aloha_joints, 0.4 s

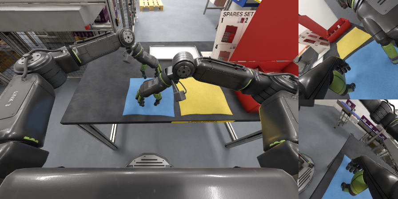R joints 77 36 -78 118 89 -62 -10, 357 0 61, -1 0 -100, 1 100 0, 42, tips 15 18 124, 21 75 125, 4 75 126, -12 76 122, -27 77 109. L joints 87 21 -87 72 112 -63 -45, 529 -7 60, 0 0 -100, 1 100 0, 42, tips 15 -18 124, 21 -75 126, 4 -76 126, -12 -76 121, -28 -77 109. Torso joints 362. Base. Head 0 55. Camera 95 0 469, 57 0 -82, 0 -100 0
[1.515, 0.367, -1.521, 1.264, 1.955, -1.091, -0.790, 0.44, 0.015, -0.018, 0.124, 0.021, -0.075, 0.126, 0.004, -0.076, 0.126, -0.012, -0.076, 0.121, -0.028, -0.077, 0.109, 1.342, 0.620, -1.354, 2.058, 1.552, -1.090, -0.166, 0.44, 0.015, 0.018, 0.124, 0.021, 0.075, 0.125, 0.004, 0.075, 0.126, -0.012, 0.076, 0.122, -0.027, 0.077, 0.109, 0.362, 0.000, 0.000, 0.000, 0.000, 0.962]

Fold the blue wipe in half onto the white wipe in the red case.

[1.439, 0.359, -1.532, 1.246, 1.918, -1.039, -0.829, 0.44, 0.015, -0.018, 0.124, 0.021, -0.075, 0.126, 0.004, -0.076, 0.126, -0.012, -0.075, 0.121, -0.028, -0.078, 0.109, 1.274, 0.626, -1.422, 2.043, 1.469, -1.017, -0.197, 0.44, 0.015, 0.018, 0.124, 0.021, 0.075, 0.125, 0.004, 0.075, 0.126, -0.012, 0.076, 0.122, -0.027, 0.078, 0.109, 0.364, 0.000, 0.000, 0.000, 0.002, 0.960]
